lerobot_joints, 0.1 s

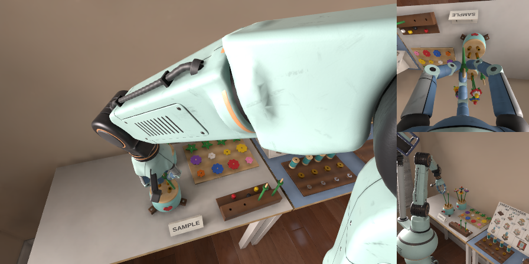R joints -39 3 115 -21 57 -7, 339 199 1081, 15 -16 -98, 55 83 -5, 12, tips 0 -13 146, 14 8 146, -12 7 146. Torso joints 281. Base. Head -16 46. Camera 50 187 1533, 67 -19 -72, -28 -96 0
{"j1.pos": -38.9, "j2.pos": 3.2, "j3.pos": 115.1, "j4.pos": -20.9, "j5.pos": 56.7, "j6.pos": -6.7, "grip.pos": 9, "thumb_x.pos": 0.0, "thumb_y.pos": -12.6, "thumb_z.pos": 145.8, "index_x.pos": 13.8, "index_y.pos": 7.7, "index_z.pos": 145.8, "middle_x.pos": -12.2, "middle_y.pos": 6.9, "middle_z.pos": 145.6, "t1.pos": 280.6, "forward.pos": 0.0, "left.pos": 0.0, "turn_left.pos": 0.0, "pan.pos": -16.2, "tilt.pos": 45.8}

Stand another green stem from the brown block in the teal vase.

{"j1.pos": -43.9, "j2.pos": 9.2, "j3.pos": 107.2, "j4.pos": -22.0, "j5.pos": 60.1, "j6.pos": -2.5, "grip.pos": 0, "thumb_x.pos": 0.0, "thumb_y.pos": -1.8, "thumb_z.pos": 140.6, "index_x.pos": -0.3, "index_y.pos": -1.2, "index_z.pos": 137.8, "middle_x.pos": 1.7, "middle_y.pos": -0.3, "middle_z.pos": 137.7, "t1.pos": 280.6, "forward.pos": 0.1, "left.pos": 0.0, "turn_left.pos": 0.0, "pan.pos": -16.1, "tilt.pos": 45.7}
